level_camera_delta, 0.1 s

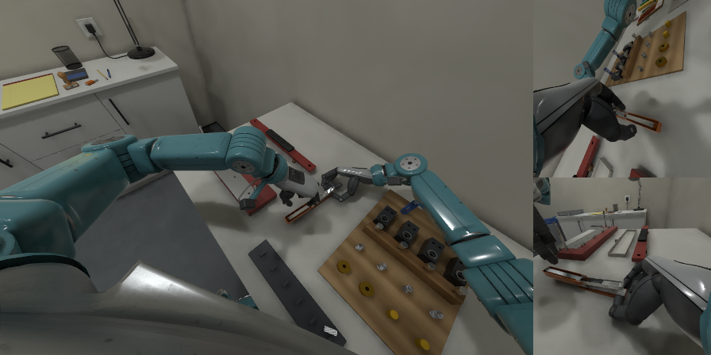R 196 489 297, -58 71 -40, -56 0 83, 9, tips 18 29 106, 18 62 108, 6 43 73. L 87 417 226, 10 99 7, -99 10 5, 22, tips 15 -21 124, 15 -72 125, 6 -43 73. Base. Camera 487, 0 80 60, 100 0 0

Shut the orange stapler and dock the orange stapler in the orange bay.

R500500500500500500491t500503498i501496497m500500497 L496501497502519501497t500499500i500502500m500499501 B500500500
